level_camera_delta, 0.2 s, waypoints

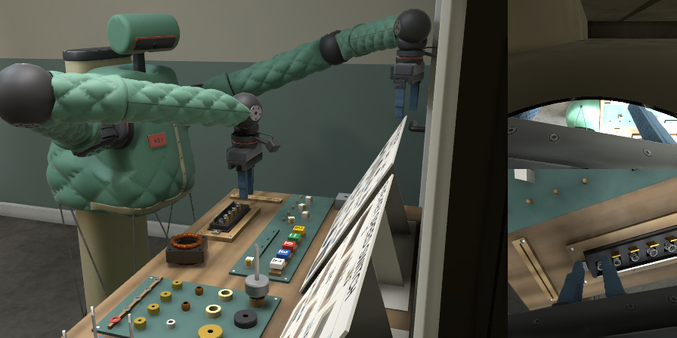R -25 432 1245, 0 100 0, -39 0 -92, 25. L 395 244 1342, 0 100 0, -53 0 -85, 110. Camera 491, 0 29 96, 100 1 0

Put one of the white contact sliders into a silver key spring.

R589499503499531500500 L500501500500500500500
